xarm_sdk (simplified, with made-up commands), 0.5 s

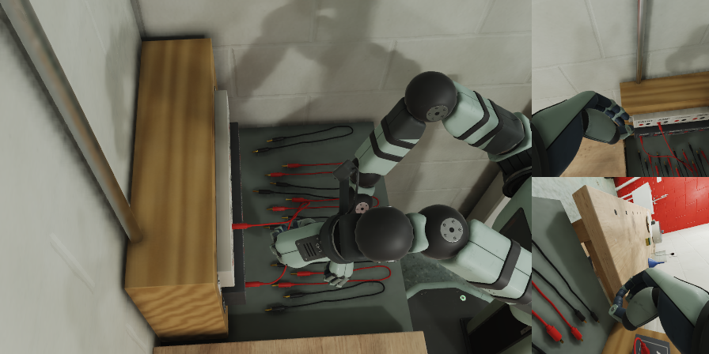R 476 -54 141, 39 2 -92, -2 100 1, 0, tips 15 34 89, 16 44 89, 5 36 61, -8 34 55. L 585 27 587, 4 -61 -79, -92 -33 20, 9, tips 13 -29 105, 18 -50 105, 3 -50 105, -10 -51 102. Base. Camera 639 380 1363, -2 -50 -87, -100 6 -1
right.set_servo_cartesian([475.6, -54.0, 141.1, 179.4, 22.8, -179.0])
right.set_gripper_position(0)
right.move_thumb(14.8, 34.2, 88.6)
right.move_index(16.2, 43.6, 89.5)
right.move_middle(5.5, 36.3, 61.4)
right.move_ring(-8.4, 34.1, 54.6)
left.set_servo_cartesian([585.2, 26.8, 587.1, 165.5, -35.1, -61.6])
left.set_gripper_position(90)
left.move_thumb(12.8, -28.8, 104.5)
left.move_index(17.7, -50.0, 105.1)
left.move_middle(3.5, -49.8, 105.2)
left.move_ring(-10.5, -50.6, 102.3)
base.move(0.0, 0.0, 0.0)

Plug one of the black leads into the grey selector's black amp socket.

right.set_servo_cartesian([501.2, -28.1, 36.3, 177.9, 28.5, -172.0])
right.set_gripper_position(56)
right.move_thumb(14.8, 25.4, 90.9)
right.move_index(14.6, 53.8, 91.9)
right.move_middle(5.5, 36.3, 62.1)
right.move_ring(-8.4, 34.1, 55.3)
left.set_servo_cartesian([585.4, 27.0, 587.1, 165.5, -35.1, -61.6])
left.set_gripper_position(94)
left.move_thumb(12.8, -28.4, 104.6)
left.move_index(17.6, -50.6, 105.5)
left.move_middle(3.5, -50.0, 105.3)
left.move_ring(-10.5, -51.2, 102.3)
base.move(0.1, 0.0, 0.0)
